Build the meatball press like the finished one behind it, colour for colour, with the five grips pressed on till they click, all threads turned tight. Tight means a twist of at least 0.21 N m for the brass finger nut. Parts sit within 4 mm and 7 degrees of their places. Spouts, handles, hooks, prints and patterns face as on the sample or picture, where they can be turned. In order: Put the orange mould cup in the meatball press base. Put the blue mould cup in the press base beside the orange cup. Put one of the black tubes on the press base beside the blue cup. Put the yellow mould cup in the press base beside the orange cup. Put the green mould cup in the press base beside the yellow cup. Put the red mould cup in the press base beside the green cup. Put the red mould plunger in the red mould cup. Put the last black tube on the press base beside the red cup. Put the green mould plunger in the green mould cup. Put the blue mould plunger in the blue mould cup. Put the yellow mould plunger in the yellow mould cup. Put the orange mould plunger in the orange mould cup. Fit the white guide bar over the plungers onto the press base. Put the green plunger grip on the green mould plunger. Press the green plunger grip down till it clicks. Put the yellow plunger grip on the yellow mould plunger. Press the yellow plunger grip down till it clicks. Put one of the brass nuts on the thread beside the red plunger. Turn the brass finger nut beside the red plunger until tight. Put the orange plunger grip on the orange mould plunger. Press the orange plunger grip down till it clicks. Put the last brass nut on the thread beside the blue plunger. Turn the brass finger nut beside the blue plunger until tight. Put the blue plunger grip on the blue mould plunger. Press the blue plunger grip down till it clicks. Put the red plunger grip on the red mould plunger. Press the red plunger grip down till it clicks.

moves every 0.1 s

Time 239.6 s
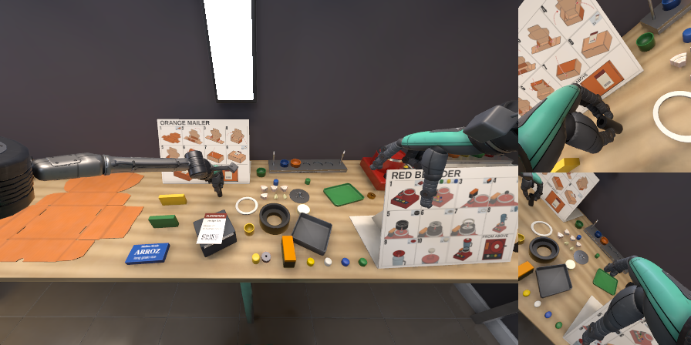C539 R580562315500600500474500597096t515488623i523606624m506606625r490540566l479539560e626568241 L464624371500600500499500400013t515468624i524441625m506439625r491460559l479461553e413538289 E500536

L500487500
hold
Lr499499499l500499499
hold
hold
L495495504r500498499l500499499
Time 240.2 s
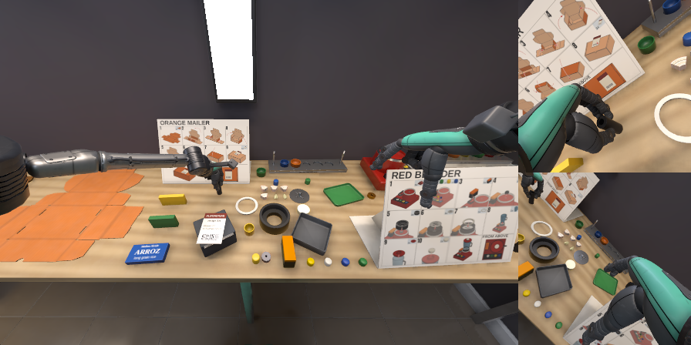C539 R580562315500600500474500597096t515488623i523606624m506606625r490540566l479539560e626568241 L464621372500600500499500400013t515468624i524441625m506439625r490458556l479459551e412537289 E500536

L489489510
L482481517
L479478520
L476476522
L477478521
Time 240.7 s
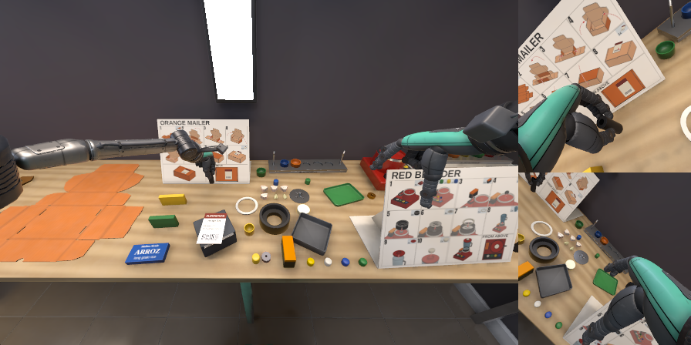C539 R580562315500600500474500597096t515488623i523606624m506606625r490540566l479539560e626568241 L455611381500600500499500400013t515468624i524441625m506439625r490457556l478459551e412535288 E500536

L482483517
L488488512e502495500
L494494506
hold
hold
L500499499
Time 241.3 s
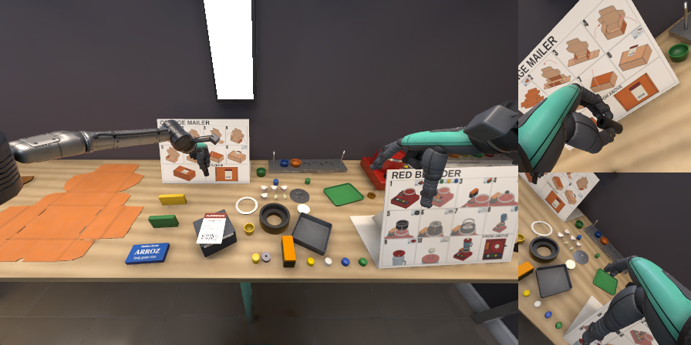C539 R580562315500600500474500597096t515488623i523606624m506606625r490540566l479539560e626568241 L450607385500600500500500400013t515468624i524441625m506439625r490457556l478459551e412533288 E500536

hold
hold
B500497496
B500486484
B499472468
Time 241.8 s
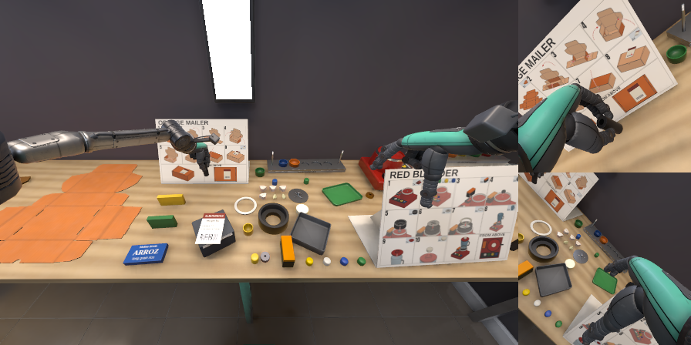C539 R580561315501600500474500597096t515488623i523606624m506606625r490540566l479539560e627568241 L451607385501600500500500400013t515468624i524441625m506439625r490457556l478459551e414533288 E500536

B499460454
B498455449
B499458451
B499467463
B500483479
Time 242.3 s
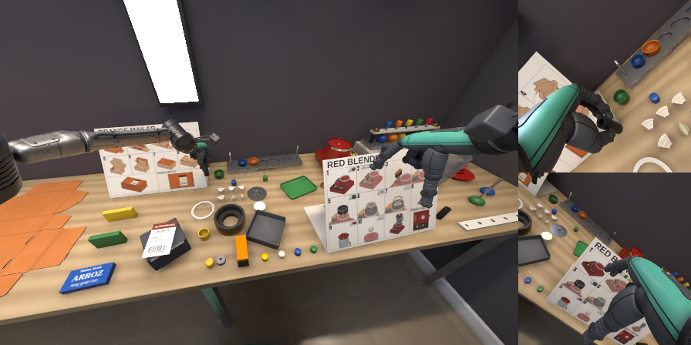C539 R579562315499600500474500597096t515488623i523606624m506606625r490540566l479539560e623568241 L450607385499600500499500400013t515468624i524441625m506439625r490457556l478459551e409533288 E500536

B501489487
B504483477
L497501501 B508467460
L509499502500500501500 B510457449
B510456451
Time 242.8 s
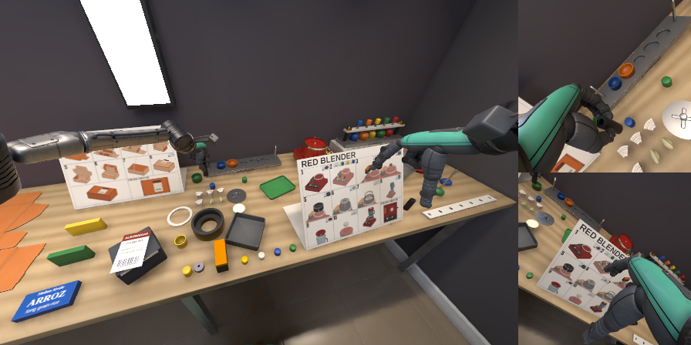C539 R580561315501600500474500597096t515488623i523606624m506606625r490540566l479539560e628568241 L451607385501600500500500400013t515468624i524441625m506439625r490457556l478459551e415533288 E500536

B507467463
B504484482
B505496491
B513497487
B523490476
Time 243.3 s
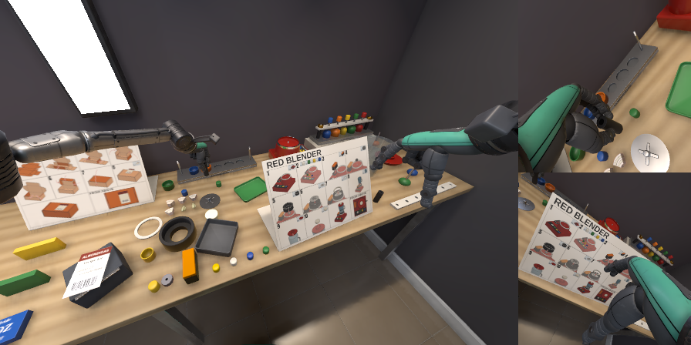C538 R580561315501600501474500597096t515488623i523606624m506606625r490540566l479539560e628568243 L451607386501600501500501400013t515468624i524441625m506439625r490457556l478459551e414533290 E500536

B531484468
B536479463
B538478461
B536480463
B530485469
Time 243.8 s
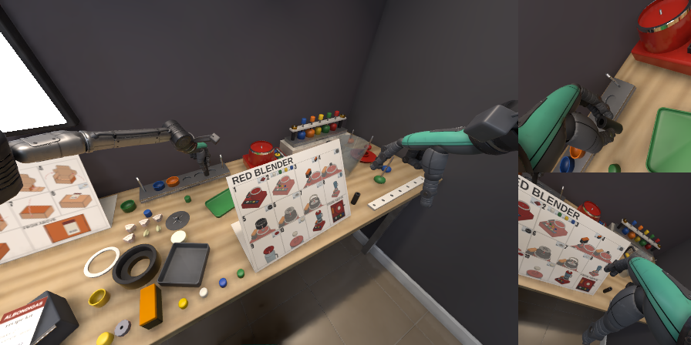C539 R579562315500600500474500597096t515488623i523606624m506606625r490540566l479539560e625568240 L450607385500600500500500400013t515468624i524441625m506439625r490457556l478459551e411533287 E500536

B522489476
B513494485
hold
hold
hold
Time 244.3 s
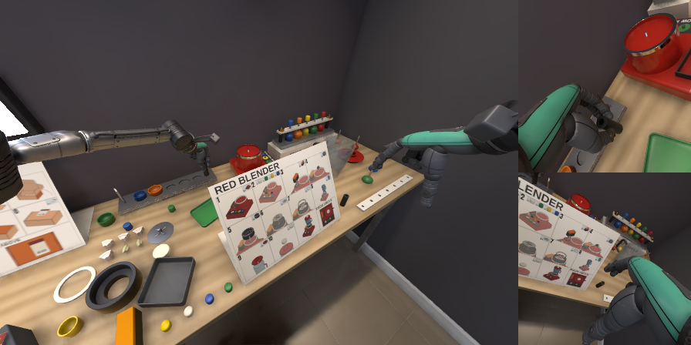C539 R579562315500600500474500597096t515488623i523606624m506606625r490540566l479539560e625568240 L450607385500600500500500400013t515468624i524441625m506439625r490457556l478459551e412533287 E500536

hold
hold
hold
hold
hold
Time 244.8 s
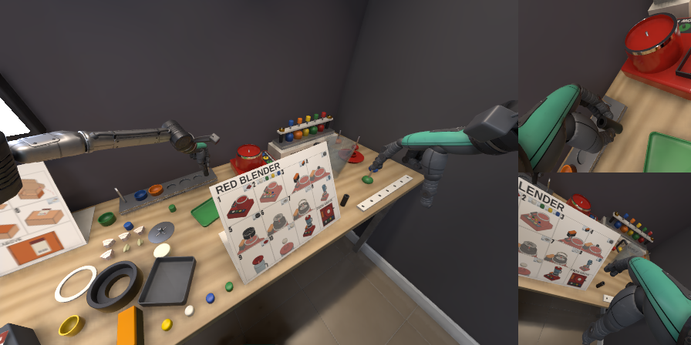C539 R580562315500600500474500597096t515488623i523606624m506606625r490540566l479539560e625568241 L450607385500600500500500400013t515468624i524441625m506439625r490457556l478459551e412533288 E500536

hold
hold
L489499498500498500500
L477498495500496500500
L462497491500493500500
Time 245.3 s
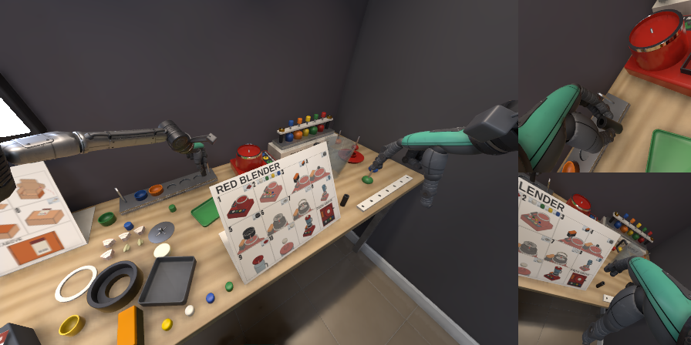C539 R580562315500600500474500597096t515488623i523606624m506606625r490540566l479539560e626568241 L448607384500600500501500400013t515468624i524441625m506439625r490457556l478459551e410533287 E500536

L454496489500491500500
L448496488500490500500e477496482
L447496488500490500500e478494480
L446496487500490500500
L446496488500490500500
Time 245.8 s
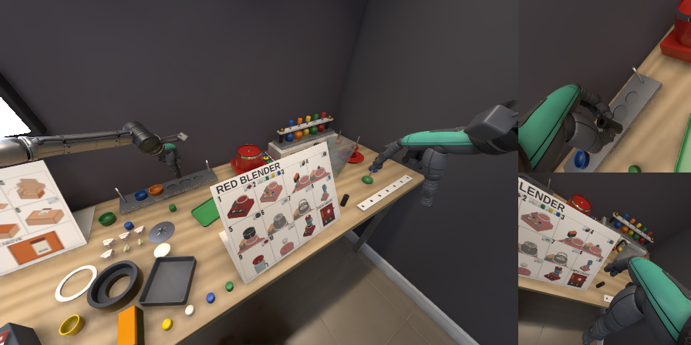C539 R580562315500600500474500597096t515488623i523606624m506606625r490540566l479539560e626568241 L422605378500600500519500402013t515468624i524441625m506439625r490457556l478459551e398531277 E500536

L446496488499490500500
L447496488499490500500
L446496487500490500500
L446496487500490500500i499504499m499506498e487499482
L446496487500490500500e489499484
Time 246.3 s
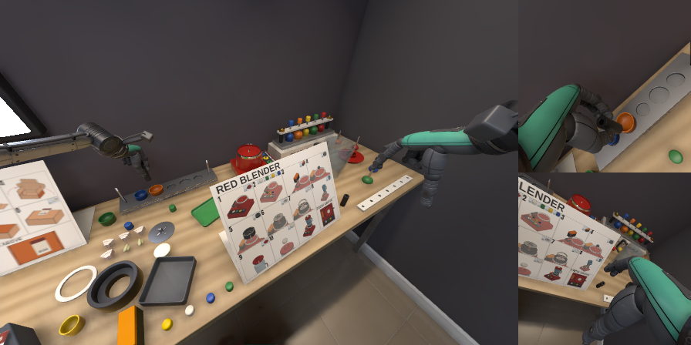C539 R580562315500600500474500597096t515488623i523606624m506606625r490540566l479539560e626568241 L398603373500600500534500406013t515468624i524441625m506439625r490457556l478459551e390532268 E500536

L447495488500490500500e491500486
L448496488500490501500e493501490
L452495490500491501500e495501492
L463496492500493500500
L473499493500494500500
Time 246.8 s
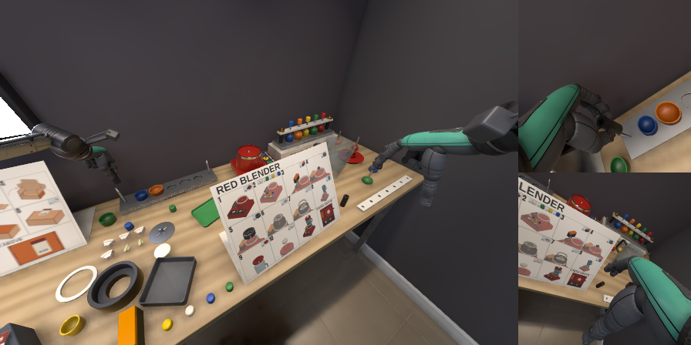C539 R580562315500600500474500597096t515488623i523606624m506606625r490540566l479539560e626568241 L371602367500600500550500413013t515468624i523440625m505440625r490457556l478459551e387533263 E500536

L486499497
hold
hold
hold
hold
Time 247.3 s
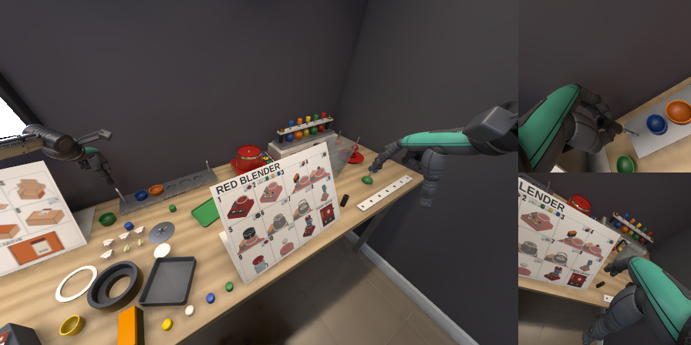C539 R580562315500600500474500597096t515488623i523606624m506606625r490540566l479539560e626568241 L367601366500600500552500415013t515468624i523440625m505440625r490457556l478459551e386533262 E500536

hold
L501506500
L501512500
L501514500
L500511500
L500506500501500500500t500491498i500505498
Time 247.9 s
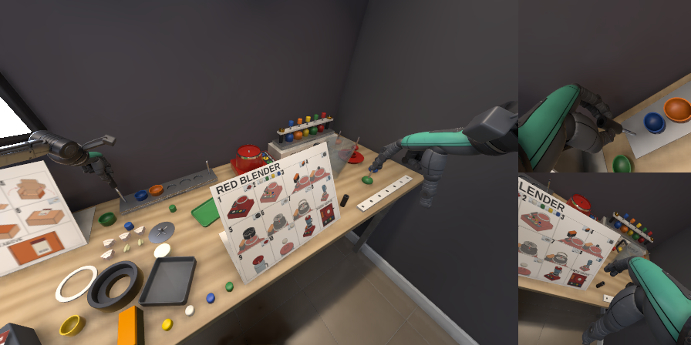C539 R580562315500600500474500597096t515488623i523606624m506606625r490540566l479539560e626568241 L367606366500600500552500414013t515468624i523440625m505440625r490457556l478459551e387535263 E500536

hold
hold
L500500500
Lt500493499i499502500m501503499
L500500500499500500500
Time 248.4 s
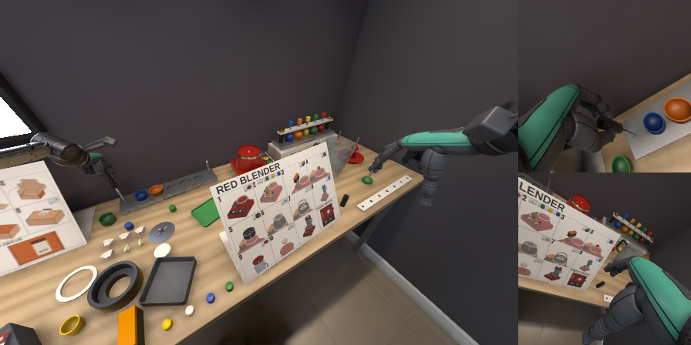C539 R580562315500600500474500597096t515488623i523606624m506606625r490540566l479539560e626568241 L367607366500600501552501415013t515468624i524441625m505440625r490457556l478459551e387535263 E500536

L500501500498500500500t500493498
L500502500m500504498l500500501
L500504500
L500504500
L500504500
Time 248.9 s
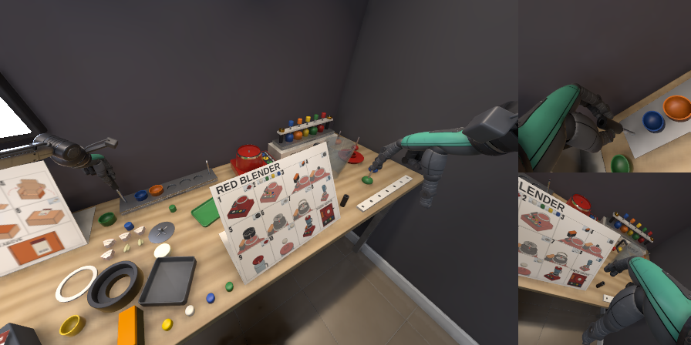C539 R580562315500600500474500597096t515488623i523606624m506606625r490540566l479539560e626568241 L367608366500600499552499414013t514468624i524441626m506439625r490457556l478459551e387536264 E500536

L500503500
hold
hold
Lt501493498
hold
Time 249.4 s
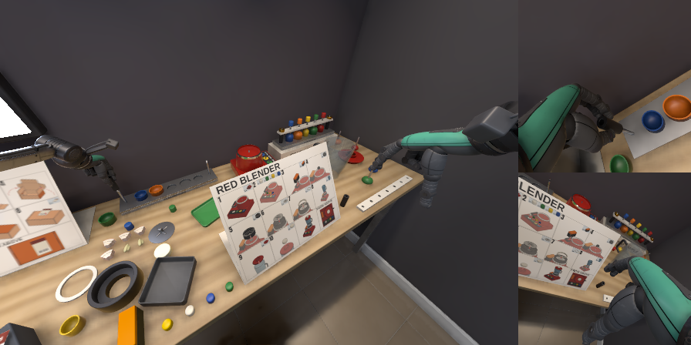C539 R580562315500600500474500597096t515488623i523606624m506606625r490540566l479539560e626568241 L367609366500600499552499415013t515468624i524441626m506439625r490457556l478459551e388536264 E500536

L500501500
L500506500
L500514499
L500520499
L500524500501500500500
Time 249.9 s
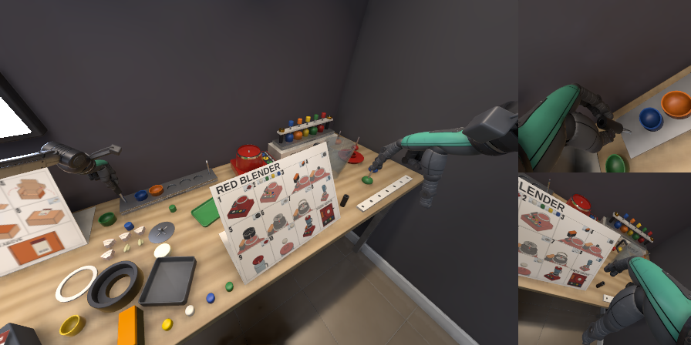C539 R580562315500600500474500597096t515488623i523606624m506606625r490540566l479539560e626568241 L367614366500600499552499415013t515468624i524441626m506439625r490457556l478459551e388538265 E500536

L500528500
L500530500e506509509
L500528500e507508510
L500522500500500500500t501495499m500503499
L500513500t500498500i500501500m500501500
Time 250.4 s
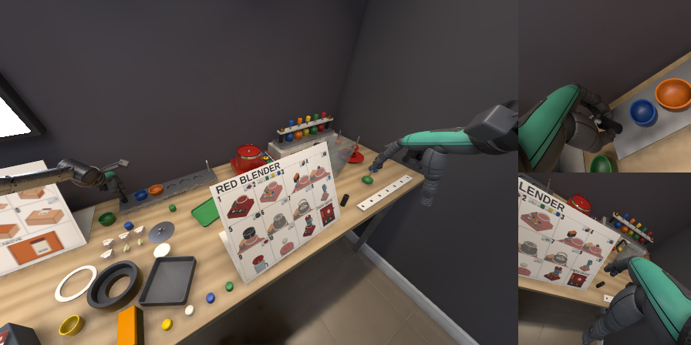C539 R580562315500600500474500597096t515488623i523606624m506606625r490540566l479539560e626568241 L367627366500600500552500414014t515469624i524441626m506439625r490457556l478459551e391542269 E500536

Lt500501500i500499500m500499500
Lt500501500i500498500m500498500
Lt500501500i500497500m500498500
Lt500502500i500497500m500497500
Lt500505500i500493500m500494500r500501501l500501501
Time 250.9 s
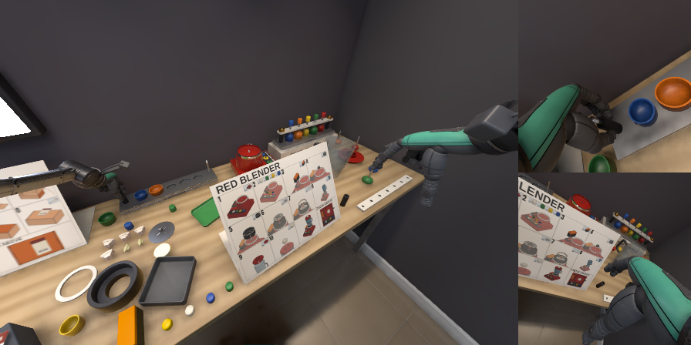C539 R580562315500600500474500597096t515488623i523606624m506606625r490540566l479539560e626568241 L367628366500600500552500415019t515471624i524438626m507437625r490457556l478459551e391542269 E500536

Lt500508500i500490500m500492500r500501502l501501504
Lt500506500i500492500r500502506l501501503
Li500496500r500501504l501502503
Lr500503504l501502503
Lr500502504
